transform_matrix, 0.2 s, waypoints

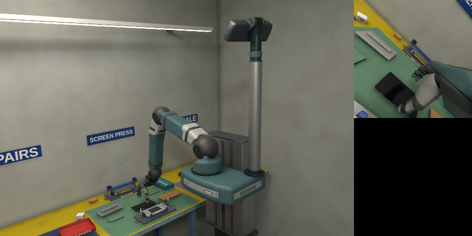R 67 -545 59, 0 -6 -100, -1 -100 6, 76, tips 15 1 125, 21 92 126, 4 92 125. Base. Camera 931 868 871, -62 -76 -19, -77 64 -4
matrix: 1.000 -0.011 -0.003 0.067 -0.012 -0.998 -0.062 -0.545 -0.003 0.062 -0.998 0.059; gripper: 0.076; thumb: 0.015 0.001 0.125; index: 0.021 0.092 0.126; middle: 0.004 0.092 0.125
base: 0.000 0.000 0.000

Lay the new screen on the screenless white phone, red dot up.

matrix: 1.000 -0.011 -0.002 0.067 -0.011 -1.000 -0.021 -0.545 -0.002 0.021 -1.000 0.030; index: 0.021 0.093 0.126
